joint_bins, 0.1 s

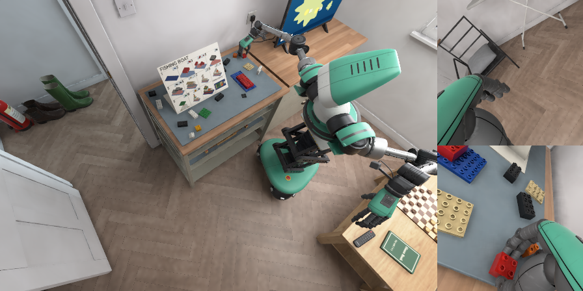R joints 97 106 -92 48 134 -75 -79, 275 -765 32, 0 0 -100, 97 24 0, 28, tips 15 24 124, 23 68 125, 6 67 125, -10 40 65, -21 39 59. L joints 95 145 -42 131 104 -83 33, 245 500 265, 0 1 -100, -77 -64 0, 96, tips 15 12 123, 21 -106 124, 4 -106 125, -13 -107 122, -28 -104 102. Torso joints 144. Base. Camera 865 476 1054, -16 -44 -88, -96 26 4

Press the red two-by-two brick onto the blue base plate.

128 128 129 128 127 127 129 34 128 128 128 128 127 128 128 127 128 128 128 127 128 128 128 128 128 128 128 128 128 128 255 128 128 128 128 128 128 128 128 128 128 128 128 128 128 128 128 128 128 128
